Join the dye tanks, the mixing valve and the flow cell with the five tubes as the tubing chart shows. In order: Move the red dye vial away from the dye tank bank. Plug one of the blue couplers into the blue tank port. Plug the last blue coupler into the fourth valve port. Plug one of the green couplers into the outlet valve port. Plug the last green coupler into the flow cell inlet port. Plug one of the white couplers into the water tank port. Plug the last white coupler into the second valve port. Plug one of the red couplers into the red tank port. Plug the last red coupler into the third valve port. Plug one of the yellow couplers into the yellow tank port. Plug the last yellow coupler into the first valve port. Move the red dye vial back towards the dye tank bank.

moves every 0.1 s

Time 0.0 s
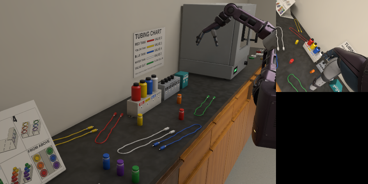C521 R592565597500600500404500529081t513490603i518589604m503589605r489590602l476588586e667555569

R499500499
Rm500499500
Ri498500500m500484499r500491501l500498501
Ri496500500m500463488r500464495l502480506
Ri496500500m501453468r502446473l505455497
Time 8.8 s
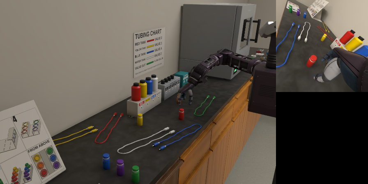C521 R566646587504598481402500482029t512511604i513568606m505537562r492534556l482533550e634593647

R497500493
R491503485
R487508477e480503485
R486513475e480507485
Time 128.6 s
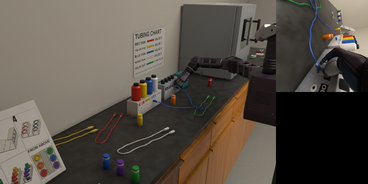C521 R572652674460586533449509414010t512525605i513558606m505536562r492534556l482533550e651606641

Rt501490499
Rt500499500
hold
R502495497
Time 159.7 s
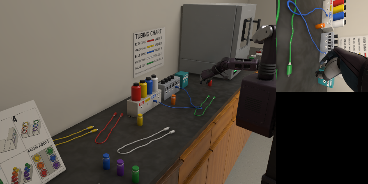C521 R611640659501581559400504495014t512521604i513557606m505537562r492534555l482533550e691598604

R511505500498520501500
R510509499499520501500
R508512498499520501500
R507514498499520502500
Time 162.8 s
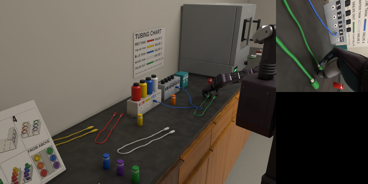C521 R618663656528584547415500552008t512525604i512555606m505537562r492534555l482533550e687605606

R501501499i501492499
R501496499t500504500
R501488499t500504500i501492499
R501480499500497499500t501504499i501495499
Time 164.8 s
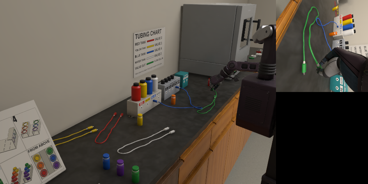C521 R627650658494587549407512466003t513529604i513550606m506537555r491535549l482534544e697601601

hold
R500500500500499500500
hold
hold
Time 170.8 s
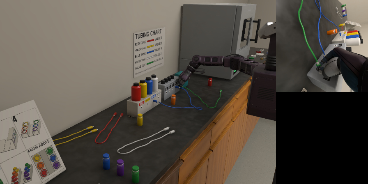C521 R578652683467586540446517418000t515533602i513551606m506538553r492536548l482535543e657604651

hold
Rt502533479i509460472
hold
R496501503
R495501504
R493502505
R492502505
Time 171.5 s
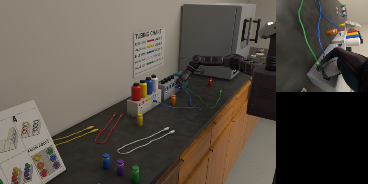C521 R577652683467586540446517418000t516533602i513551606m506538553r492536548l482535543e656604651

R492502506t501532480i509459471
hold
Rt502528482i508467477
R496507504500500499500t501520488i507471482
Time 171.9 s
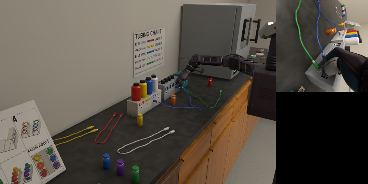C521 R576651684466585540446517418000t517541600i514545604m506538553r492536547l482534543e655604651

R496508503t499515492i505476486m500499501
R496508502t498510495i504480490r500500501l500500501
Rt497506498i503486493m500499502l500500502
R497507503t496500500i502491496m500500503r500499502
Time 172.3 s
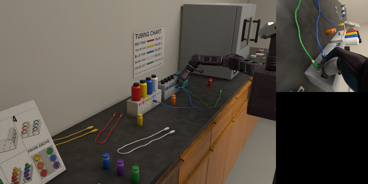C521 R576651684466585540446517418000t518540600i514545604m506537554r492536548l482534543e655604651

R499507502t496495502i501496499m500500503r500499502l500500503
R502506499i501496499m500500503r500499503l500499503
R504505497t497498501m500500503
R505504496r500500502l500500503
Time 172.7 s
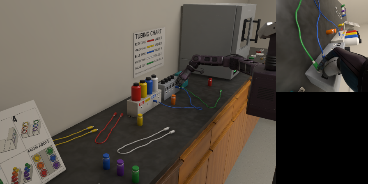C521 R576651684465585540446516418000t515535602i514546605m506537557r492535551l482533545e657604651

R504502497
R504502498t500502500
R503501498r500499501
hold
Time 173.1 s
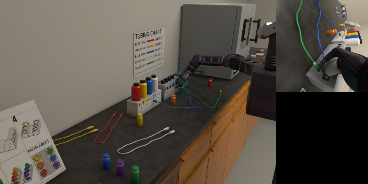C521 R577652683466585540446517418000t513535603i514545605m506537559r492535552l482534548e658604652

R502501499i501495498m500499501
Rt500502499
Ri501494498
hold
Rt500497500i500499499r500500501
R502502500t500489502i499509501m499500502r500500502l500500501
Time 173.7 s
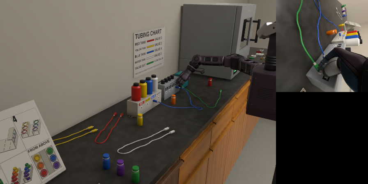C521 R577652683466585540446517418000t513534603i514546604m506536560r492534553l482534548e659603652

Rt499484502i498515501m499500503l500499502
Ri499515501m500500502r500500502
Ri499512500l500500501
R499499498t500496500i500504500l500500501
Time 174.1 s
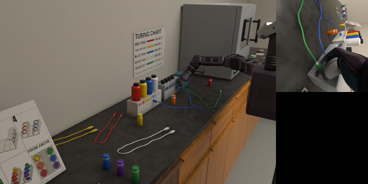C521 R578652683467586540446517418018t512519605i513562605m506536562r492534555l482533550e659604652

hold
Ri500498500
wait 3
R501498498
R504492496
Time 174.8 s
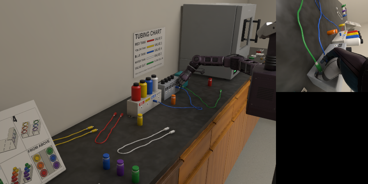C521 R578652683467586540446517418018t512518605i513561605m506536562r492534556l482533550e659604652

R506484495
R508480494
R507481494
R505488495
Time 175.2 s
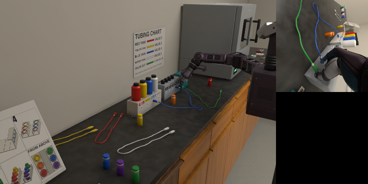C521 R580647682467585540446517418018t512518605i513561605m506536562r492534556l482533550e663601652

hold
hold
hold
Ri500501500m500500501
Rt500494501i501508501m499501510
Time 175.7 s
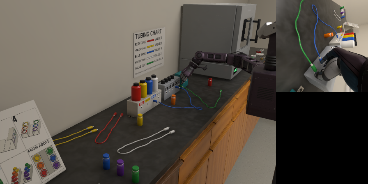C521 R581645681467586540446517418019t512518605i513561605m506536562r492534556l482533550e663600652

Rt500483501i502518501m498511529
Rt500476500i504521500m498534540
Rt500478498i505519498m500550532
Ri505512497m501539514
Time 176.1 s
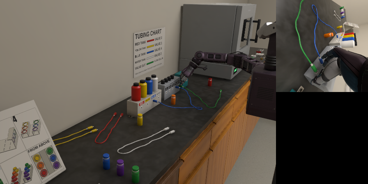C521 R581645681467586540446517418056t512499605i515581606m503555598r492534556l482533550e663600652

Rm502524502
Rm501510499
hold
Ri501503499
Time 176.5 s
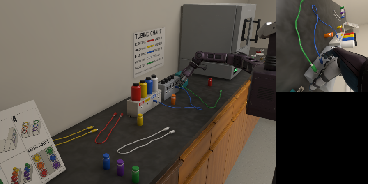C521 R581645681467586540446517418081t512490603i519586605m505589605r492534556l482533550e663600652

Rt500501500i501501499m500498500
R500500499501500501500t500515501i501489500m500487500
R499502499502500502500t500515501i500489500
R499504499502500503500t500513500m500488500
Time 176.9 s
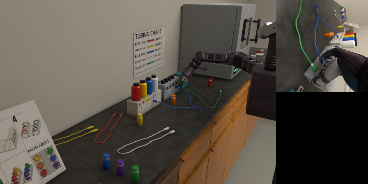C521 R580645681466585541446518418065t512501605i520577606m505579605r492534556l482533550e664601652

R499504499502500504500t500511500i500492499m500488500
R500504499502500504500t500513500i500489500m500488500
R500504499503500504500t500514500i500488500m500488500e507501501
R499504498503500504500i500488500m500489500e506500501
